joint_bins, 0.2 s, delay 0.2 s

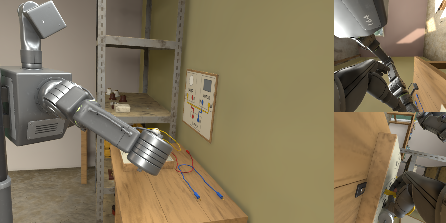R joints 39 69 -73 124 7 -18 -13, 476 -168 47, 84 0 -54, 0 100 0, 0, tips 11 31 88, 15 48 92, 6 38 53, -8 36 47, -18 35 43. L joints 29 31 -54 133 85 -43 -82, 300 -93 164, 34 -78 -52, 69 59 -42, 81, tips 13 10 103, 18 -89 104, 3 -90 105, -11 -90 102, -24 -88 86. Torso joints 683. Base. Camera -267 -942 492, 71 67 -21, 69 -72 7

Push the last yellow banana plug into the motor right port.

127 128 129 129 127 128 128 0 128 128 128 128 128 128 128 128 128 128 128 128 128 128 128 128 128 128 129 127 128 128 255 128 128 128 128 128 128 128 128 128 128 128 128 128 128 128 128 128 128 128
